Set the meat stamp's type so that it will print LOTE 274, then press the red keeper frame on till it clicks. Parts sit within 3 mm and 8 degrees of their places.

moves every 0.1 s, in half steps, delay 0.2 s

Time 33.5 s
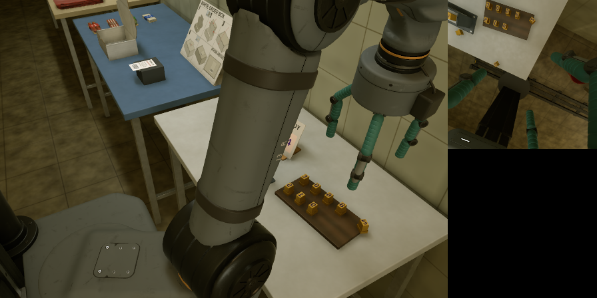C539 R558605369497599511600502508128e515520326

hold
B500502500
B500508500
B500517500
B500526500
B500533500
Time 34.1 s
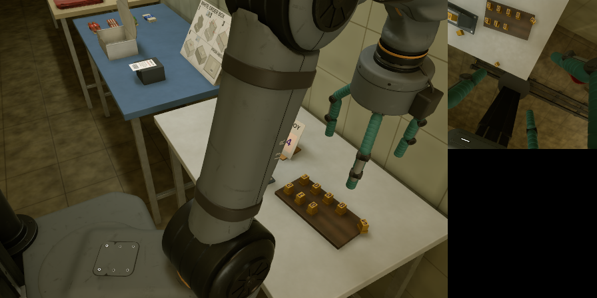C539 R558605371497599511600502508128e514520327

B500541500
B500547500
B500553500
B500559499
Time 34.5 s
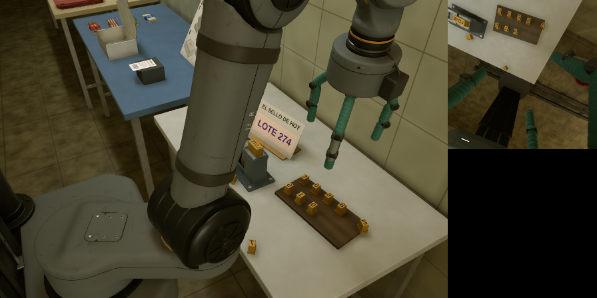C539 R550605385497599511600502508128e508520339

B500564499
B500566500
B500569500
B500570500
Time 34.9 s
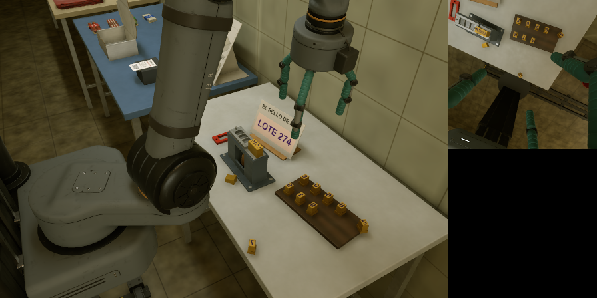C539 R538605408497599511600502508128e496520361

B500572500
B500571500
B500570499
B500567499
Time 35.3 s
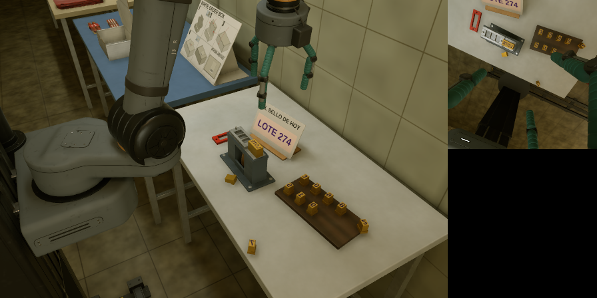C539 R524605435497599511600502508128e482520388

B500564500
B499559500
B499554500
B500548500
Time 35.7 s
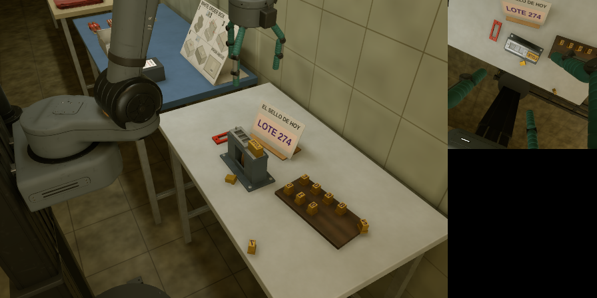C539 R511605460497599511600502508128e469520414

B501542500
B500534500
B499527500
B500519500
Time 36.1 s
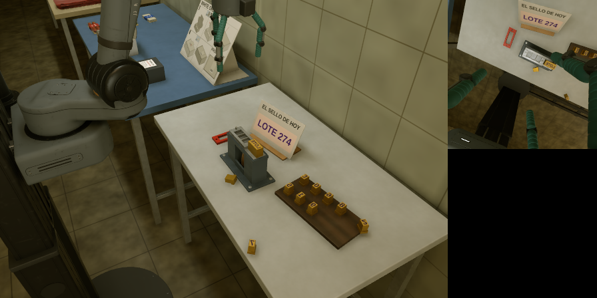C539 R502605478497599511600502508128e459520433

B500510500
hold
hold
hold
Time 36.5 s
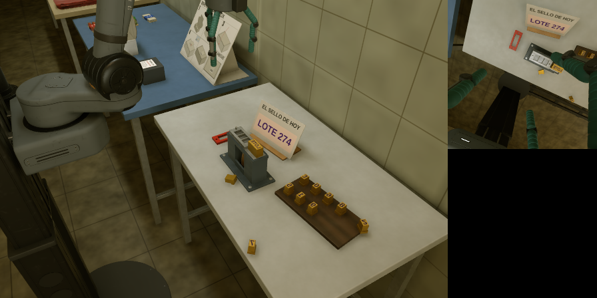C539 R498605484497599511600502508128e455520441

hold
hold
R516508482498506499486
R534516460498510499472
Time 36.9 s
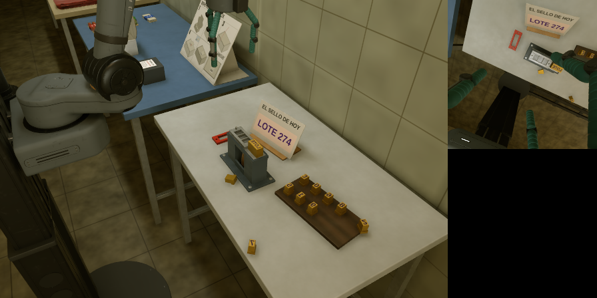C539 R499605484497599511600502508128e455520441

R553528439497510493500
R564538429497506486466
R571544422497502479500
R573546418495498473469
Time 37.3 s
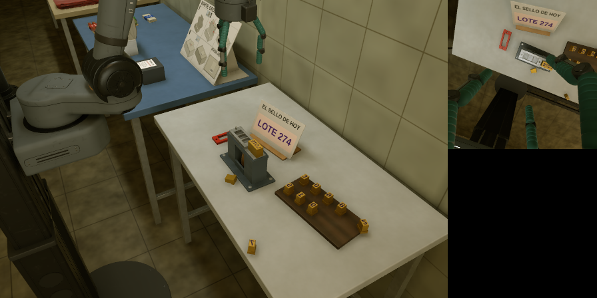C539 R507610474501600509600499502108e457520438

R573546414494498472500
R573548414495498473473
R574548417495498473500
R573550418496498476478
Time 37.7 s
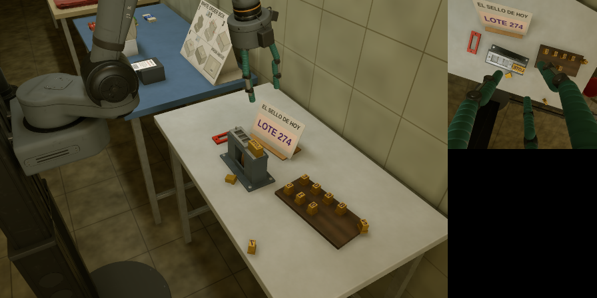C539 R522620456518598506598481503072e460521432

R572552420496498476500
R573554418498498477500
R570558419498498477500
R567560419498500480500
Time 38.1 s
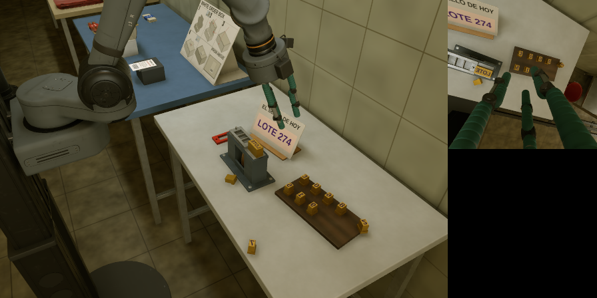C539 R537631439534594504594466505045e467524426

R567564424499498478500
R567568427499496478500
R562574428501496479500e569560458
R561576430502496478500
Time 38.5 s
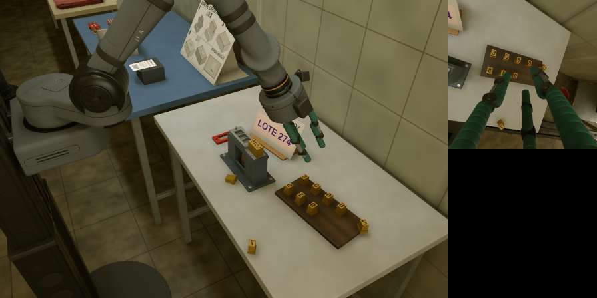C539 R552645422547588504588453507045e479532418

R560578439503496476500
R560580439502496475500
R556580448502498478500
R553576458502500482500
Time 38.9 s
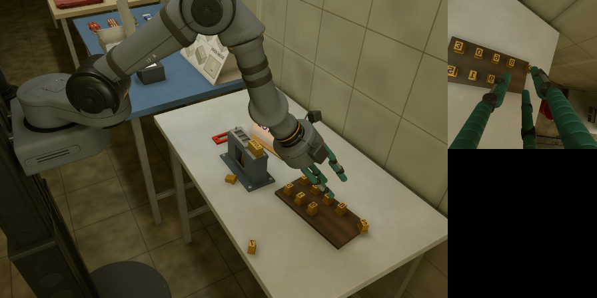C539 R564662408560580507579440508045e493547407

R545560477500500488500
R534544488
R518522497
R507506500499502497500
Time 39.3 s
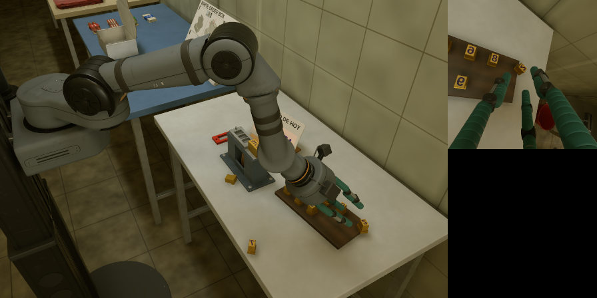C539 R575677400568573508573432508045e502567399

hold
hold
hold
hold
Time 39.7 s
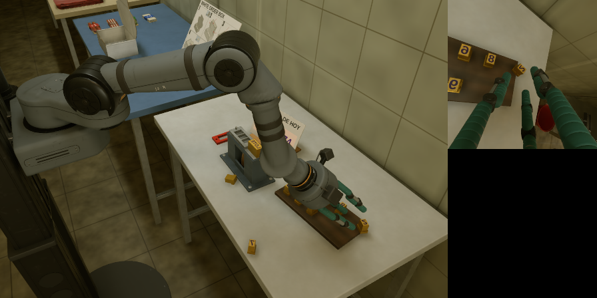C539 R576679400568572508572431508045e503571399

hold
R503500499
hold
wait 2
R513506506
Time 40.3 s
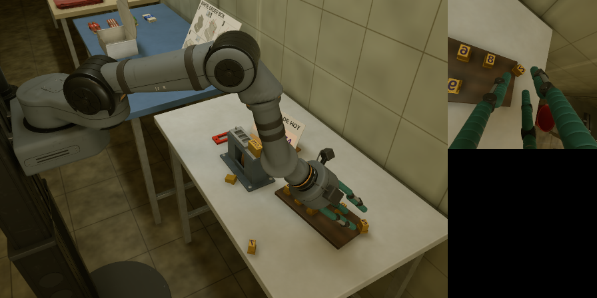C539 R577679400568572508572431508045e503571399

R526512512
R535524512
R538530507
R533532504
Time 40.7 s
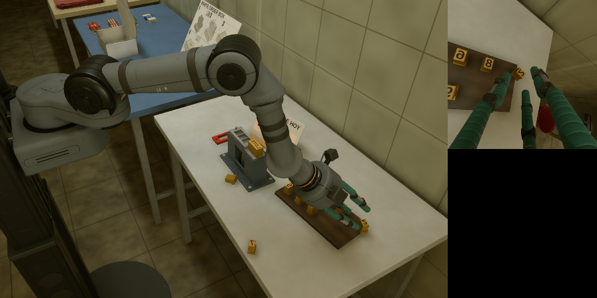C539 R581681402568573508572431508045e504575401

R528528504498500499491
R522522502
R517516503
hold
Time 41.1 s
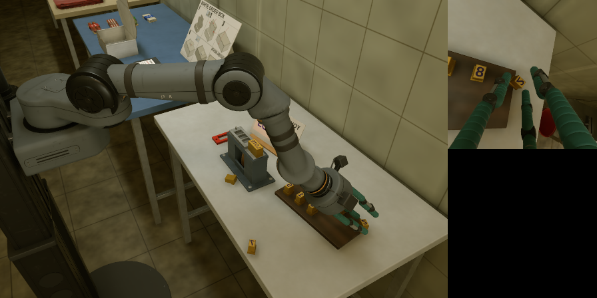C539 R587687402568573507572431508042e506582402

hold
hold
R501500498
hold
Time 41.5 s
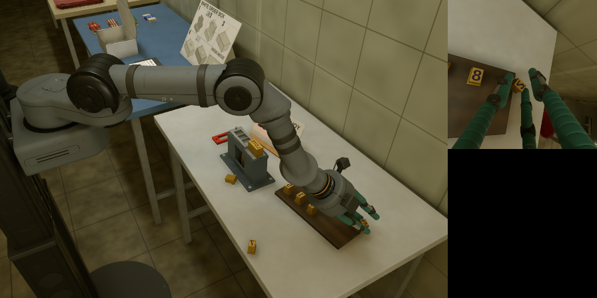C539 R588689403569572507572431508036e506585402

hold
hold
R500500500500500500490
hold
hold
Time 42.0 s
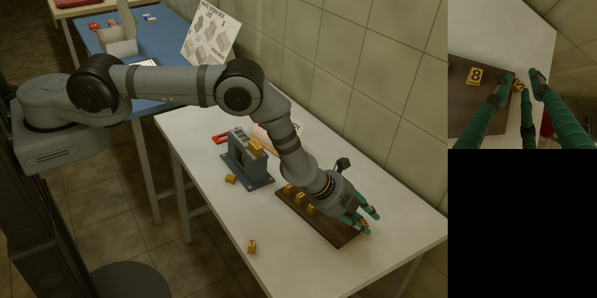C539 R589689402569572507572431508036e506586402

hold
hold
hold
R499490502500500500473
R495472504
